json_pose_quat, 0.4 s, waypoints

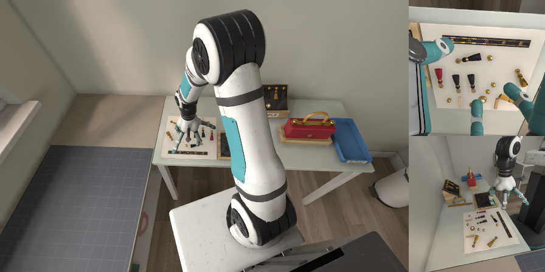R 514 49 158, -1 0 -100, 96 29 -1, 84, tips 0 -57 147, 113 -36 129, 28 38 147, -27 38 147, -113 -36 129. Camera 9 163 924, 52 -19 -83, -34 -94 0
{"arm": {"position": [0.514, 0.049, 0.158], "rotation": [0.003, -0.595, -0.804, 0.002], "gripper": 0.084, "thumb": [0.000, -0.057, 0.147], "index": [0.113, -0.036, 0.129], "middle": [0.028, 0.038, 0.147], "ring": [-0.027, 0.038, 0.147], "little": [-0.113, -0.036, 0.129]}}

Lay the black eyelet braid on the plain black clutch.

{"arm": {"position": [0.512, 0.060, 0.109], "rotation": [0.001, -0.752, -0.659, -0.001], "gripper": 0.051, "thumb": [0.000, -0.041, 0.147], "middle": [0.016, 0.022, 0.147], "ring": [-0.016, 0.022, 0.147]}}
